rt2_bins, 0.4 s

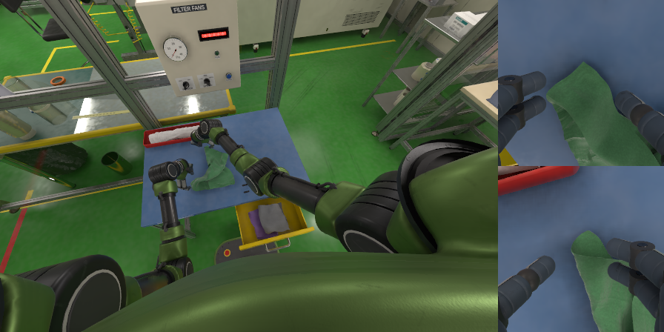R 694 100 856, 27 1 -96, -16 -99 -5, 44, tips 0 -31 146, 12 30 147, -12 31 147. L 494 197 865, 0 0 -100, 92 -40 0, 59, tips 0 39 145, 12 -38 147, -12 -38 147. Base. Camera 96 -14 1654, 45 -11 -88, -23 -97 0

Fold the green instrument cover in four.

0 126 129 113 128 127 128 164 128 128 128 128 128 128 128 128 128 123 124 109 128 128 146 134 128 128 128 128 128 128 128 128 128 128 128 128
